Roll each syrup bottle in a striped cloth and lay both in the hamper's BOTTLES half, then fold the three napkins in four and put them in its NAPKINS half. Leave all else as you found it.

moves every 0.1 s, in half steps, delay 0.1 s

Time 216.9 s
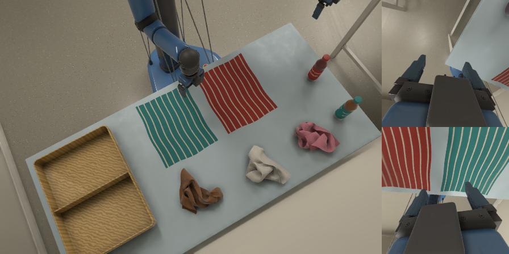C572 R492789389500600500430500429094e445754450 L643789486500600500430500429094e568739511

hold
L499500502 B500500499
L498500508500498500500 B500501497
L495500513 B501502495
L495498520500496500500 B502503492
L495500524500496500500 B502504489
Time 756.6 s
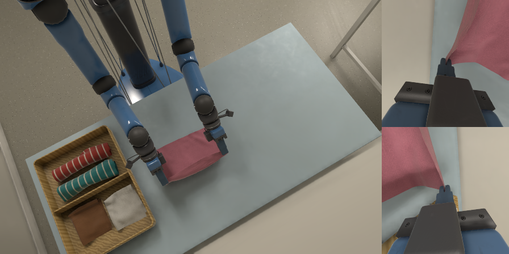C572 R465798288537567435532425442002e398778390 L525799319536567435467574558001e482776433

R471512553 L476510548
R474514552 L477514546502498501500
R476520548 L477518542
R476524544502500501500 L478522538502500501500
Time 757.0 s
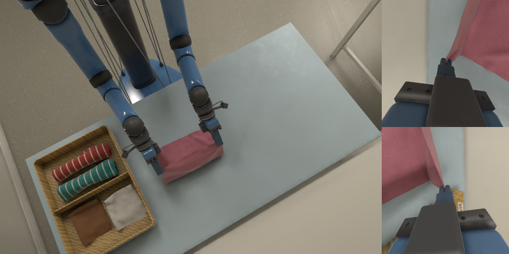C572 R459801299537567435532425442002e391783400 L520801329537567435467574558001e478780442

R477524542504500502500 L479526537
R477526542 L479528537504500502500
R477528542503500504500 L478528538504500502500
R477532542503500504500 L478530538504500502500
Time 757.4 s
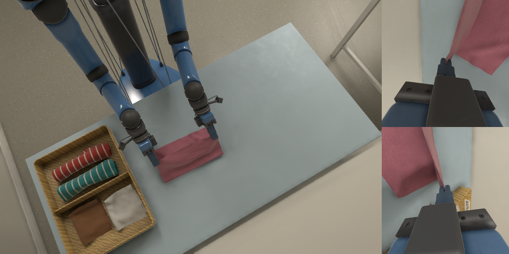C572 R453807309536568436533427441002e385785408 L516807338536568437466573559001e475783451

R477536542505500503500 L478536540505500503500
R476540544507500504500 L477540542506500505500
R478540540507500504500 L478540540506500505500
R481538533505500503500 L481538533505500503500
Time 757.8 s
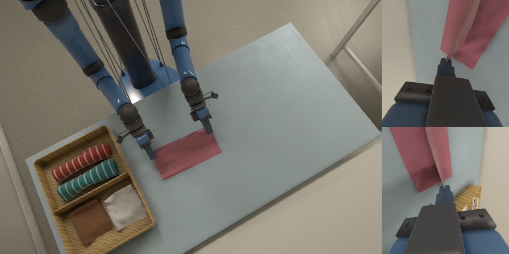C572 R448814318534571439535430438002e379787416 L511814347534571439465570562001e473785459

R490534520504500502500 L488532519504500502500
R496528509 L496528509
R498524504502500501500 L498526504502500501500
R499522502 L499522502502500501500
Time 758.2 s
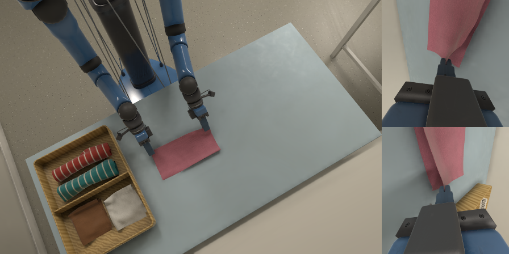C572 R445823323533573441536432436002e376787420 L508822352533574441464568564001e472786464

R499518502502498501500 L499516502502500501500
R498512504 L499512502
R499506502 L499506502
hold
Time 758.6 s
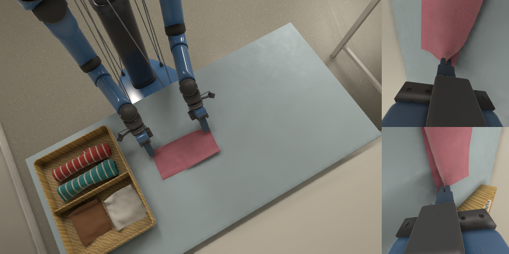C572 R445826324533574442536433436002e376787421 L508826352533574442463567565001e472786464

hold
hold
R500498500500500500510 L501498498500500500510
R500496500500500500508 L501496498500500500508
R501494498 L502494496
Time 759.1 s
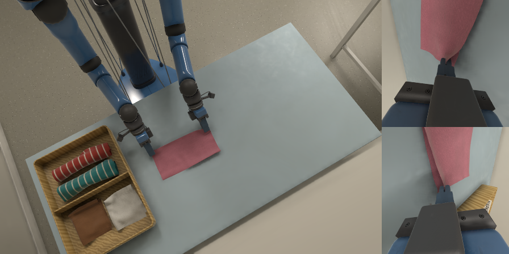C572 R445826324533574442536433436002e376787421 L508826352533574442463567565002e472786464

R501492498500500500513 L502492496500500500507
R501492498 L502492496
R500492500 L501492498
R497488505 L498488504
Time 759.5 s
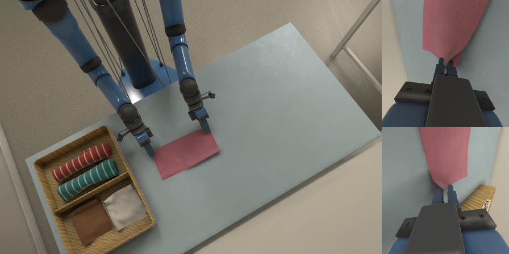C572 R445825323533574442536433436015e376787420 L508824351533574442463567565009e472786463

R494484513 L496484509
R492480516 L493482514
R488480519 L491480518
R489480517 L489480517
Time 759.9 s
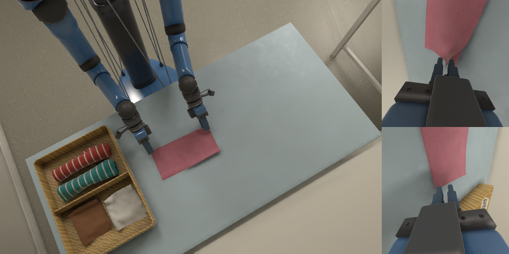C572 R444821326533574442536433436015e375787422 L507821353533574442463567565015e471786465

R494480513500502500504 L492480516500500500504
R501482507504508500500 L497480519502498501500
R507484504508514497507 L505482521503498504508
R511484501511520496500 L512482524504498504500
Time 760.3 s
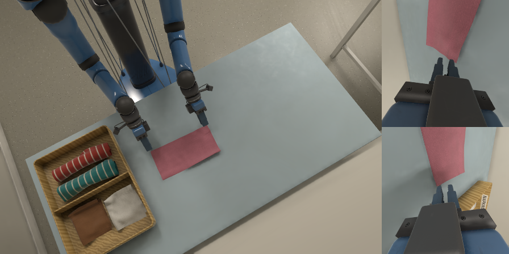C572 R443817328531575442533434433015e374787423 L505816357533575442463566565015e471786468

R515486501513524497510 L516482526504498504512
R518486500513526496500 L521482529504496504500
R519486503513528496503 L523482530504496504504
R521486504513530496500 L527482531506496505500
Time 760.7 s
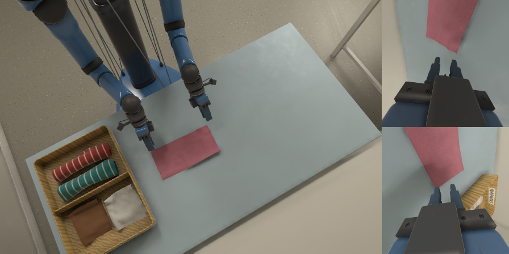C572 R447813329522580445515441421029e380786417 L510812364531578446458562566031e471787470

R523488503516530495503 L529484532506496505504
R525490504516530495500 L529484530504496504500
R525490504515530496504 L529484530505496507505
R525492504515528496500 L529484530505496507500
